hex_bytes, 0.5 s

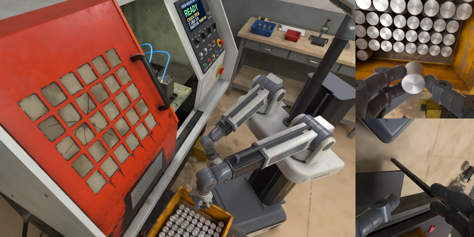R 331 1110 688, 42 80 -43, 82 -54 -19, 36, tips 0 -27 145, 12 26 146, -12 26 147. L 178 996 490, 4 100 9, -88 -1 47, 19, tips 0 19 145, 12 -18 146, -12 -17 146. Camera 1862, 5 68 73, 100 -8 0

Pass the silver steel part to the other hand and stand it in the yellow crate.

800800800800800800B4F8008008008008008008008008006F67F9C378358197EEF6C800800800800800800800800800
